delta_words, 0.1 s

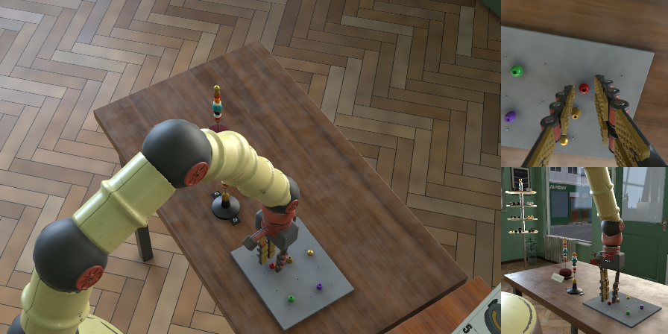R 80 1560 873, -1 100 0, -69 -1 72, 28. Camera 1602, 1 81 59, 100 -2 0

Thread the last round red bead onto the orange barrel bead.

R down 11 near 1 tipaway 0
